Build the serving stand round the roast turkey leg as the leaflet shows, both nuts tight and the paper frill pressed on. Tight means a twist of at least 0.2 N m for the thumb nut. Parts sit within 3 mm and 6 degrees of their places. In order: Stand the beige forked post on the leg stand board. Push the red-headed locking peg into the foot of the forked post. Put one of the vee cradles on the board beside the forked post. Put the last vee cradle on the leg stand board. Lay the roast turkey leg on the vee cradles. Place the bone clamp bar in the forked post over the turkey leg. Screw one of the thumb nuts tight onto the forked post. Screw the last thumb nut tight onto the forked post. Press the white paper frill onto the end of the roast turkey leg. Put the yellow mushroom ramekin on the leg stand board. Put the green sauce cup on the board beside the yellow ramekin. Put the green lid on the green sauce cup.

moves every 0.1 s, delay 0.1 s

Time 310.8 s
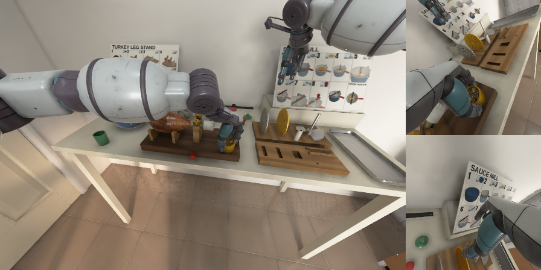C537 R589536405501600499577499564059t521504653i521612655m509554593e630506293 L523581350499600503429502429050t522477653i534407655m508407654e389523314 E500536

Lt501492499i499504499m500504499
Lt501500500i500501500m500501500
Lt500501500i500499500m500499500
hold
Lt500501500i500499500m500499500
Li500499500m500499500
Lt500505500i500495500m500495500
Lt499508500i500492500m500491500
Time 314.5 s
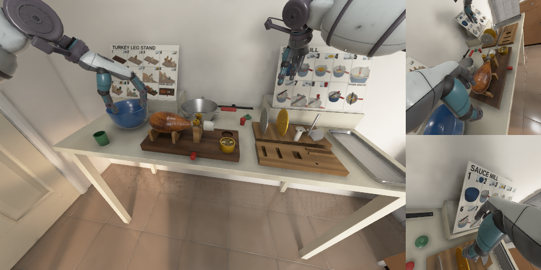C537 R589536406501600499577499564059t521504653i521612655m509554593e630506293 L430547362501600501418501443068t521486653i533398655m509398654e340526264 E500537

L428500510499503501500e491504483
L431508510499503501500e493505485
L436522509499503501500e494508487
L451541507e495513490
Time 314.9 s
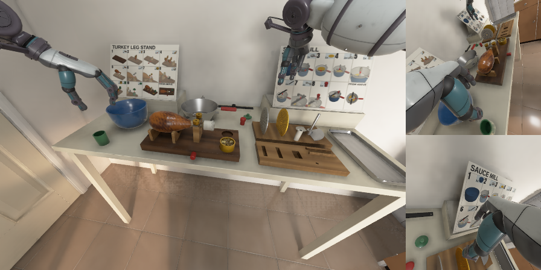C537 R589536405501600499577499564059t521504653i521612655m509554593e630506293 L401547366501600501415501447068t521486653i533398655m509398654e335528256 E500536

L473559504499501501500e495517490
L491559502e496513492
L500544501
L501523500
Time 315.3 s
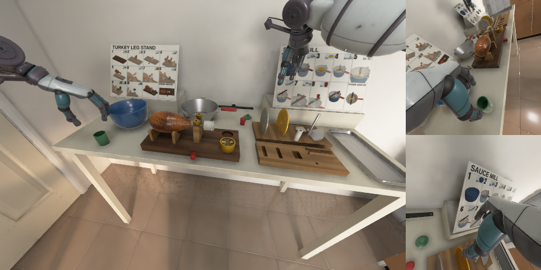C537 R589536405501600499577499564059t521504653i521612655m509554593e630506293 L388568368500600499414500449068t521486653i533398655m509398654e334533252 E500536

L501512500
L500506500
L500503500
hold
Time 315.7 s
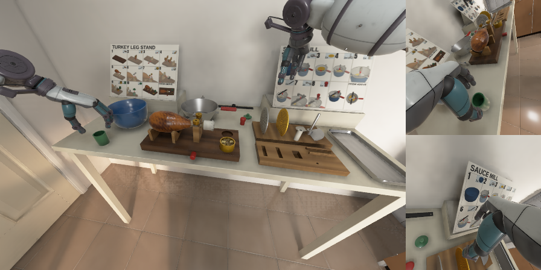C537 R589535405501600499577499564059t521504653i521612655m509554593e630506293 L387574368500600500414500449068t521486653i533398655m509398654e333535251 E500536

hold
hold
L500508500
L500517501
L499523501500501500500
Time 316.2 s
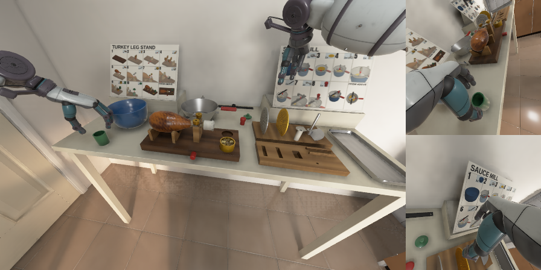C537 R589536405501600499577499564059t521504653i521612655m509554593e630506293 L387575368500600500414500449068t521486653i533398655m509398654e333535251 E500536

L499521501
L500516500
L500510500
L500505499
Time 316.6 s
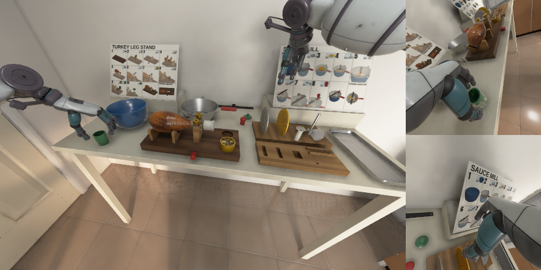C537 R589536405501600499577499564059t521504653i521612655m509554593e630506293 L387583368500600500413500450068t521486653i533398655m509398654e333537251 E500536

L500502500
hold
hold
Lt500497500i500503500m500503500
Lt500493500i500507500m500507500
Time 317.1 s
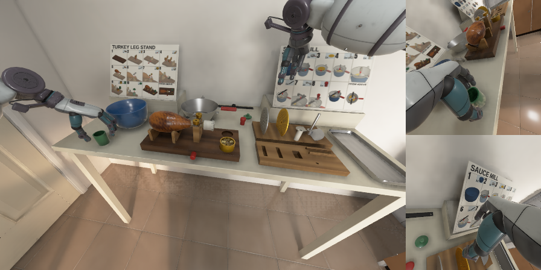C537 R589536405501600499577499564059t521504653i521612655m509554593e630506293 L387585368500600500413500450068t521486653i533398655m509398654e333538251 E500536

Lt500490500i500510500m500510500
Lt500489500i500511500m500511500
Lt500490500i500510500m500511500
Lt500492500i500505500m500505500
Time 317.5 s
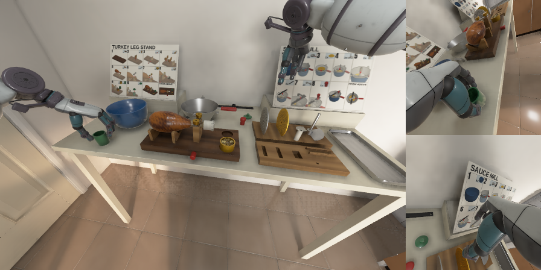C537 R589536405501600499577499564059t521504653i521612655m509554593e630506293 L387585368500600500413500450044t521475653i533410655m509410654e333538251 E500536

Lt500501500i500501500m500501500
Lt500495499i500503499m500503499
Lt501488497i500506498m499506497
L500498500t501484496i499507498m499507497
L500492500t501485497
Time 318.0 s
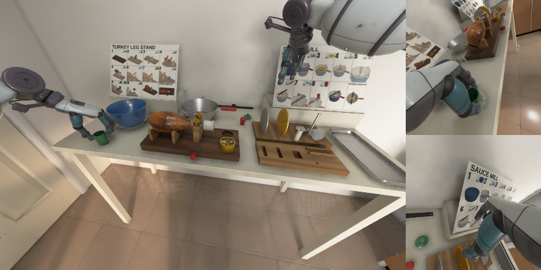C537 R589536405501600499577499564059t521504653i521612655m509554593e630506293 L387585368500600500413500450040t522473653i534413654m509412654e333538251 E500536

L500476500t501484497i499509499m500509498
L500456499e501489502
L502440499e503483507
L504433500e504481509
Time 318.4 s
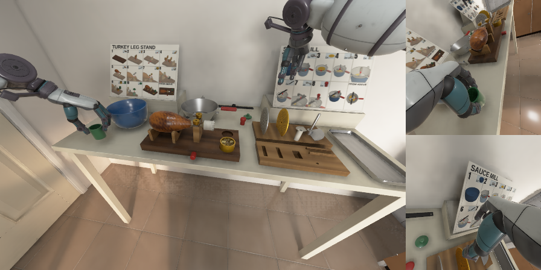C537 R589536405501600499577499564059t521504653i521612655m509554593e630506293 L387573368500600500413500450039t522473653i534414655m509413654e333536251 E500536

L515438501500499500500
L530446501500498500500
L546456502500498500500
L556468502500497500500e511486522
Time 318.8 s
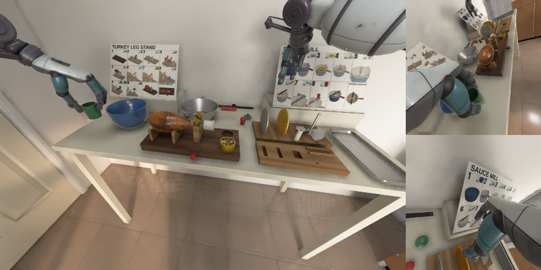C537 R589535405501600499577499564059t522504653i521612655m509554593e630506293 L395549368500600501414500448039t521473653i534414655m509413654e335529256 E500536

L563479502500496500500e513486522
L566486502500496500500e514486524
L566491502500497500500e516490527
L566492503500497499500e518489528
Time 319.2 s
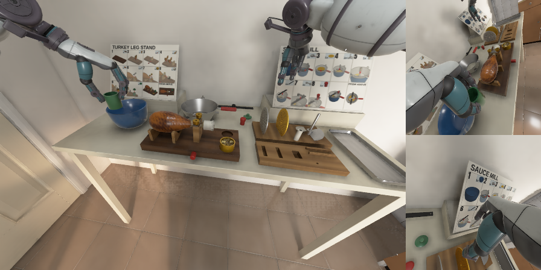C537 R589536405501600499577499564059t521504653i521612655m509554593e630506293 L420541369499600500417500444039t521473653i534414655m509413654e340524265 E500536

L566494502500497499500e520488529
L566494502500496500500
L567493501501497500500
L567494502501497499500e528486532
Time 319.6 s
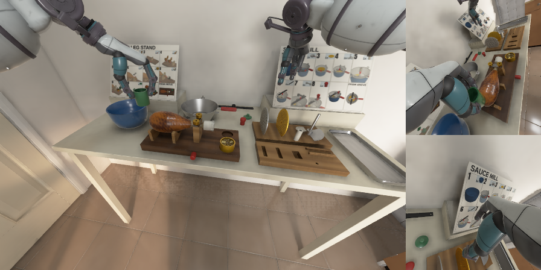C537 R589536406501600499577499564059t521504653i521612655m509554593e630506293 L447538370499600500420499440039t521473653i534414655m509413654e349519278 E500537

L567494502500497499500e530484531
L566493503500496499500e534482532
L566494502500496500500e536485532
L566493502501496500500e539483531
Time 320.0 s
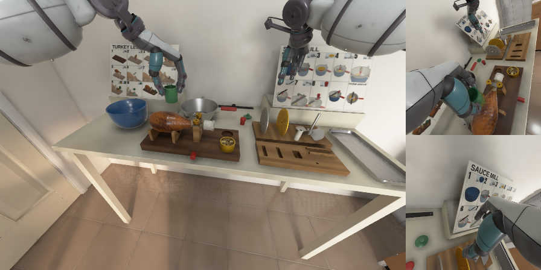C537 R589536405501600499577499564059t521504653i521612655m509554593e630506293 L474536371500600499423499436039t521473653i534414655m509413654e361513291 E500536

L567495502501497500500e543484531
L567495503501497499500e544483528
L567500503501497499500e546485527
L565506502501496500500e547487525
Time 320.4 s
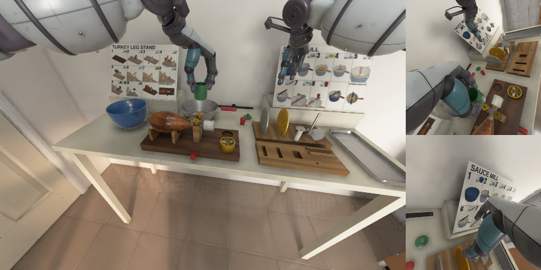C537 R589536405501600499577499564059t521504653i521612655m509554593e630506293 L500533371500600500426500433039t521473653i534414655m509413654e379505303 E500536

L560518502501496500500e544497524
L552533502e537506521
L537549502500498499500e523516516
L518560501e509524511
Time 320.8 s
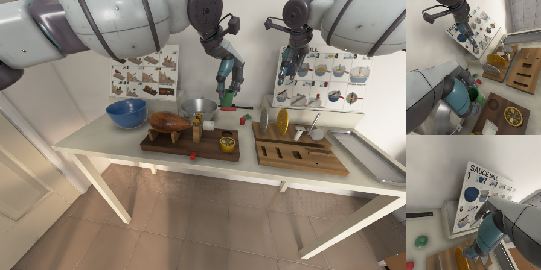C537 R589536405501600499577499564059t521504653i521612655m509554593e629506293 L523543372499600500429499430039t522473653i534414655m509413654e396503313 E500536

L504563501e498529507
L498561501e494529505
L499548500e496522503
L500531500
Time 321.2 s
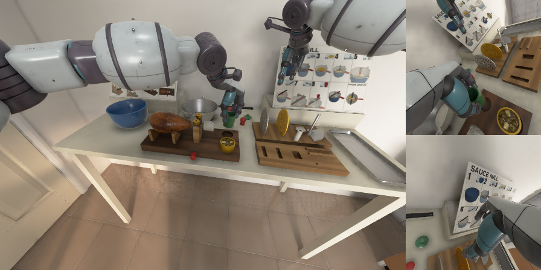C537 R589536405501600499577499564059t522504653i521612655m509554593e630505293 L526567372500600500430500429039t522473653i534414655m509413654e399513316 E500537

L501512500501500500500
L499506499
L499503499
hold
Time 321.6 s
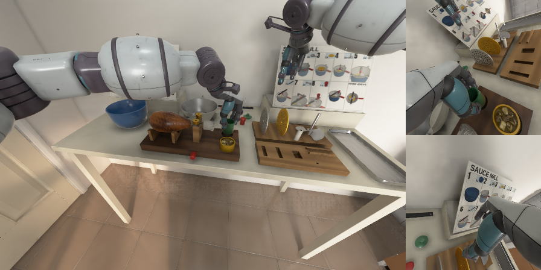C537 R589535405501600499577499564059t521504653i521612655m509554593e630506293 L526572372500600500430500429039t522473653i534414655m509413654e398517317 E500536

hold
hold
hold
hold
L500502501499500499500
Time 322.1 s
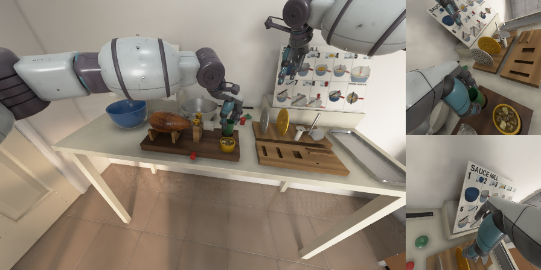C537 R589536405501600499577499564059t521504653i521612655m509554593e630506293 L526573372500600500430500429039t522473653i534414655m509413654e398517317 E500536

L500505501497500498500
L500507501
L500507501
L500507500
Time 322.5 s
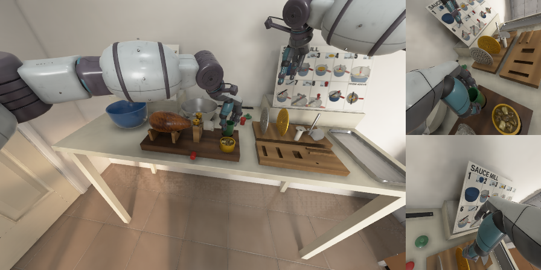C537 R589536405501600499577499564059t521504653i521612655m509554593e630506293 L527574372502600498430499429039t522473653i534414655m509413654e398519317 E500536

L500507499
L500508499
L500509500
L500507500
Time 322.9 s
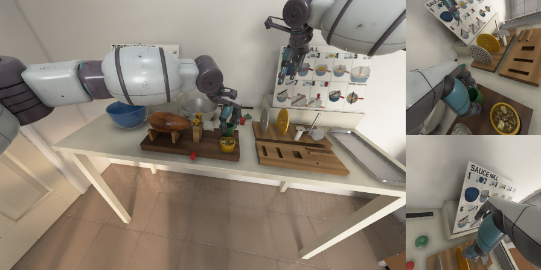C537 R589535405501600499577499564059t521504653i521612655m509554593e630506293 L527578372502600498430499429039t522473653i534414655m509413654e398521317 E500536

hold
hold
hold
Rt500498500i502503500m499500504
Rt500493500i506509500m499503524
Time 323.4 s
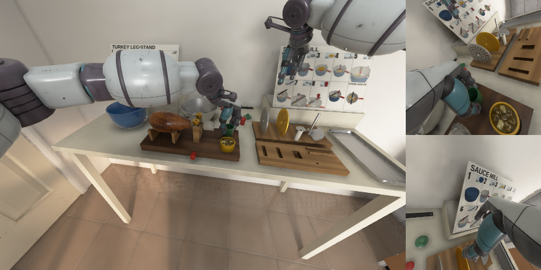C537 R589535405501600499577499564059t521504653i521612655m509554593e630506293 L527579372502600498430500429039t522473653i534414655m509413654e398522318 E500536

Rt500487499i509513500m498528549
Rt500486498i508513499m500567552
Rt500490499i506506500m502563532
Ri504504499m503541509
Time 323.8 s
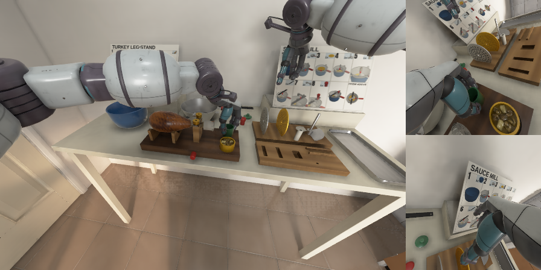C537 R589536405501600499577499564104t521489652i531628654m507601652e630506293 L527579372502600498430500429039t522473653i534414655m509413654e398522318 E500536

Rm501519500
hold
hold
Rm500501500
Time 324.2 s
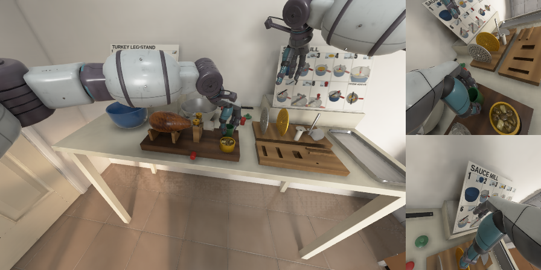C537 R589536405501600499577499564119t521486652i534630653m509630655e630506293 L527579372502600498430500429039t522473653i534414655m509413654e398522318 E500536

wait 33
Lt502484497i498509498m500508498
hold
hold
hold
hold
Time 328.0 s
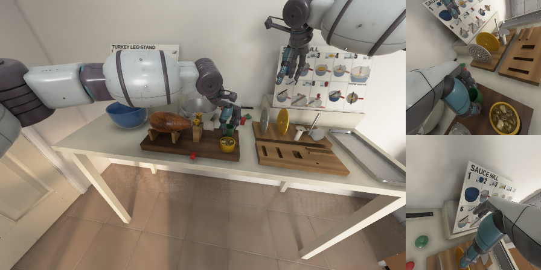C537 R589536405501600499577499564119t521486652i534630653m509630655e630506293 L527579372502600498430500429039t522473653i533414655m509413654e398522318 E500536

hold
hold
hold
hold
hold
hold
hold
hold
hold
hold
hold
hold
hold
hold
Lt500484497
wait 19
R499501501t500506501i500495501m500498499 Lt501487498i500507498m500506498
R497501501500499500500t500509501i500491501m500495500 L500500501t500495499i500503499m500502499
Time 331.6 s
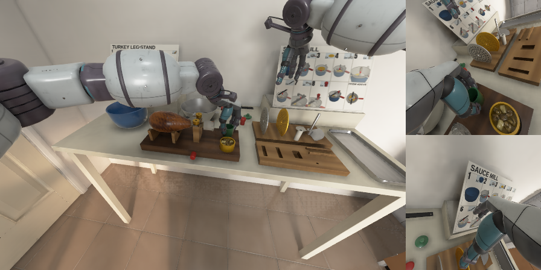C537 R589536405501600499577499564119t521486652i534630653m509630655e630506293 L527579372502600498430500429039t521473653i533414655m509413654e398522318 E500536

R496501502500498500500t500511501i500490501m500492500 Lt500501500i500499500m500499500
R496501502t500510500i500490500m500490500
R496502502500499500500t500510500i500490500m500490500 Li499499500m500499500
R495503502500498500500t500510500i500490500m500490500 L500499500t500500499i499499500m500499500
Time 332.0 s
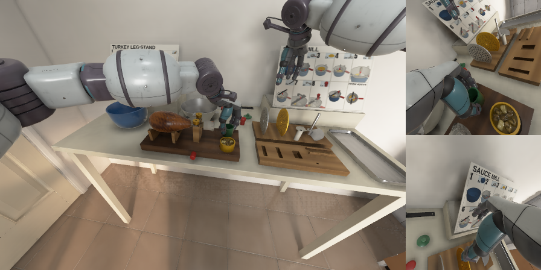C537 R588536406501600499576499565100t522499653i534618655m509622654e629506294 L527579372502600498430500429043t521476653i533413655m509412654e398522318 E500536

R489504505500496500500t500511500i500490500m500490500 L500492500t500502500i500497500m500497500
R482507508500493500500t500511500i500490500m500489500 L500482500t500506500i500491500m500494500e500487498
R473511512500490501500t500511500i500490500m500489500 L499465500t500509500i501489500m500491500
R468514515500488501500t500510500i500489500m500489500 L496452499500499500500t500506500m500492500
